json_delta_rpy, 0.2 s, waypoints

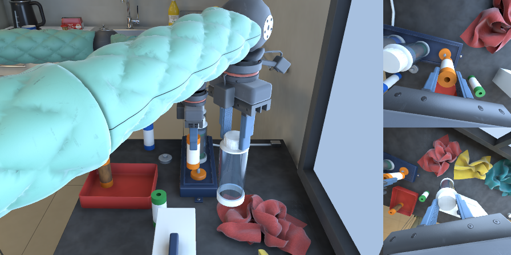R 875 -160 1103, 0 0 -100, 52 -85 0, 41. L 822 93 944, 0 0 -100, -9 -100 0, 37. Camera 743 -679 1416, 8 87 -48, 100 -9 0

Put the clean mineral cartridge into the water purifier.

{"right": {"position": {"x": -0.2, "y": -0.6, "z": 0.0}, "grip": 0.28}, "left": {"position": {"x": 15.1, "y": 10.5, "z": -2.0}, "rotation": {"roll": 0.3, "pitch": -0.1, "yaw": 0.0}, "grip": 0.27}}
